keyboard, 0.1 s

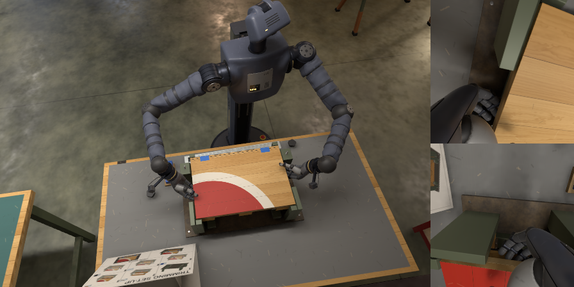R -150 1165 413, 85 29 -44, -25 96 14, 50, tips 14 15 124, 21 80 125, 4 80 125, -13 80 122, -28 86 109. L 265 1163 540, -85 29 44, -26 -96 13, 50, tips 15 -15 124, 21 -80 125, 4 -79 125, -13 -80 121, -28 -82 110. Base. Camera 1339, -4 86 51, 100 5 0

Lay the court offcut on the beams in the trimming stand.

R> a2 w1 x1 L> d2 s1 x1
